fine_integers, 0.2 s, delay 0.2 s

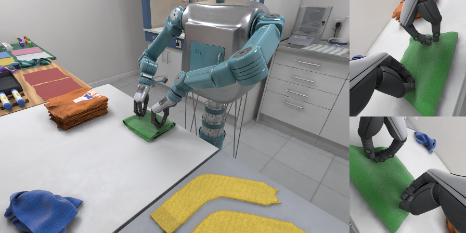R 433 -122 851, 0 0 -100, 94 33 0, 4, tips 15 37 124, 21 56 125, 5 56 125. L 429 8 851, 0 0 -100, -87 49 0, 0, tips 15 -43 122, 21 -54 124, 4 -53 124. Base. Camera 895 589 1364, -58 -61 -54, -72 69 0
43279,-12196,85058,18129,25644,64,383,1494,3740,12425,2089,5601,12550,456,5646,12535,42887,781,85058,15907,-27058,-29,0,1536,-4294,12245,2118,-5430,12396,428,-5275,12403,0,0,0

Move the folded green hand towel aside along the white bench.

40499,-14736,84991,18128,25660,34,420,1594,3741,12425,2189,5601,12550,356,5646,12535,40286,-1700,84979,15909,-27049,-35,0,1541,-4218,12343,2035,-5385,12406,426,-5344,12500,-4,1,0
